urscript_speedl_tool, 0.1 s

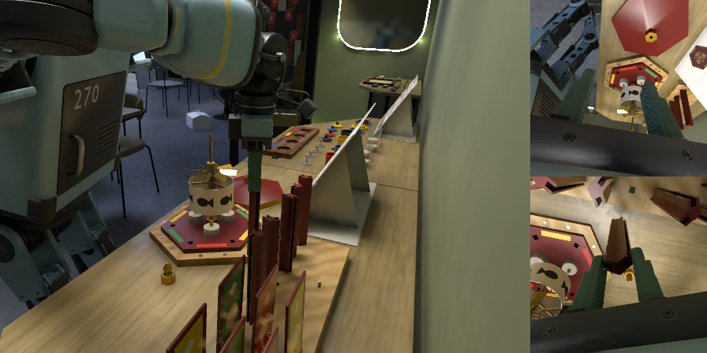R -9 250 606, 0 100 -1, 6 -1 -100, 28. L -65 149 1160, -17 91 -39, 91 -1 -41, 50. Base. Camera 468, 2 37 93, 100 -4 0

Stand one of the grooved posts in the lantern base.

speedl(in_tool([-0.140, -0.168, 0.006, 0.01, 0.05, -1.57]), a=5) # right
rq_move(255) # right
speedl(in_tool([0.000, 0.000, 0.000, 0.00, 0.00, 0.00]), a=5) # left
rq_move(138) # left
set_base([0.000, 0.000, 0.00])
